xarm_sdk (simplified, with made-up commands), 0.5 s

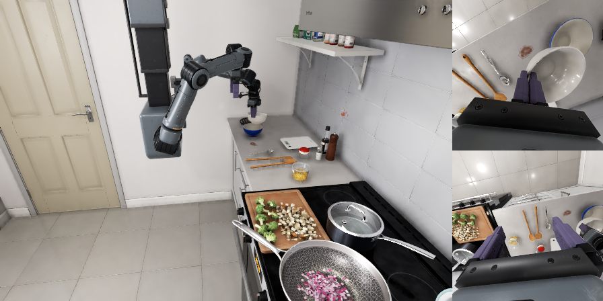R 391 -25 438, 0 0 -100, 0 100 0, 94. L 559 228 214, 6 9 -99, 57 82 11, 6. Base. Camera 189 -1373 803, 10 88 -46, 99 -12 -1
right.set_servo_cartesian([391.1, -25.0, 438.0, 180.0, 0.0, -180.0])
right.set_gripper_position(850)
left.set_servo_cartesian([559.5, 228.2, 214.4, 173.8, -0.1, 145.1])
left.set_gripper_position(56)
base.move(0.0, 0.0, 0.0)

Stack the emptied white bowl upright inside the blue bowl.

right.set_servo_cartesian([391.2, -25.5, 438.1, 180.0, 0.0, -180.0])
left.set_servo_cartesian([559.6, 227.6, 215.1, 173.6, 0.0, 145.1])
left.set_gripper_position(4)
base.move(0.0, 78.9, 0.0)
